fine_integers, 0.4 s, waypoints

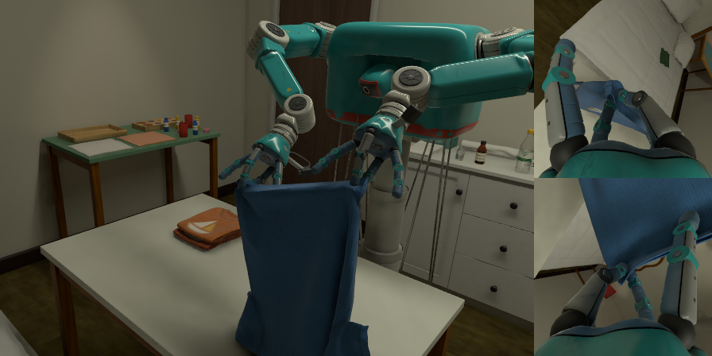R 643 -13 342, 79 1 -62, 62 3 79, 0, tips 0 0 123, 83 0 119, 0 12 127, -75 0 122. L 653 246 424, 79 1 -61, 61 1 79, 0, tips 0 -5 121, 76 0 122, 0 -12 127, -76 0 122. Base. Camera 1244 586 655, -70 -63 -33, -68 73 3
64303,-1319,34209,16516,17049,8167,0,0,15,12342,8310,0,11877,0,1160,12712,-7482,0,12196,65288,24579,42404,16631,16931,8221,0,0,-486,12058,7561,0,12197,0,-1223,12735,-7556,0,12158,0,0,0

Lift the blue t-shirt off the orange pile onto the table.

64321,-1367,34250,16454,17023,8173,8,0,2086,10762,8452,0,11712,0,-2480,9939,-7488,0,12190,65299,24577,42440,16641,16885,8354,0,0,-2400,10535,7609,0,12121,0,2862,9420,-7557,0,12155,-18,-7,14
